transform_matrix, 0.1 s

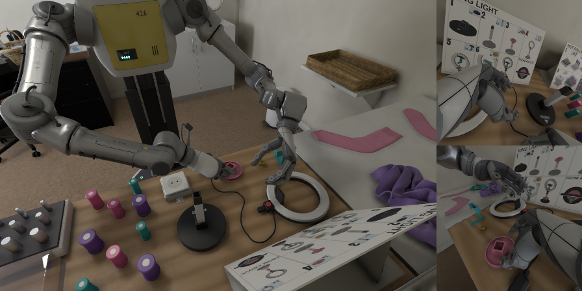R 547 178 830, -30 60 -74, 89 45 0, 39, tips 12 13 134, 16 88 136, 7 47 80, -11 44 71. L 677 245 914, 2 -81 -59, -98 -13 14, 55, tips 13 -15 134, 25 -87 135, 6 -86 135, -11 -87 131. Base. Camera 1039 -24 1405, -70 26 -66, 37 93 -3
right matrix: -0.330 0.895 -0.301 0.547 0.663 0.447 0.600 0.178 0.672 -0.002 -0.741 0.830; gripper: 0.039; thumb: 0.012 0.013 0.134; index: 0.016 0.088 0.136; middle: 0.007 0.047 0.080; ring: -0.011 0.044 0.071
left matrix: 0.187 -0.982 0.020 0.677 -0.576 -0.126 -0.807 0.245 0.795 0.140 -0.590 0.914; gripper: 0.055; thumb: 0.013 -0.015 0.134; index: 0.025 -0.087 0.135; middle: 0.006 -0.086 0.135; ring: -0.011 -0.087 0.131
base: 0.000 0.000 0.000

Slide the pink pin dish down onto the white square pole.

right matrix: -0.330 0.895 -0.301 0.548 0.664 0.446 0.600 0.177 0.671 -0.002 -0.741 0.829; thumb: 0.012 0.012 0.134; index: 0.016 0.089 0.136; ring: -0.011 0.044 0.072
left matrix: 0.244 -0.969 0.040 0.669 -0.667 -0.197 -0.719 0.275 0.704 0.149 -0.694 0.917; gripper: 0.056; thumb: 0.013 -0.016 0.134; middle: 0.007 -0.087 0.135; ring: -0.011 -0.088 0.131
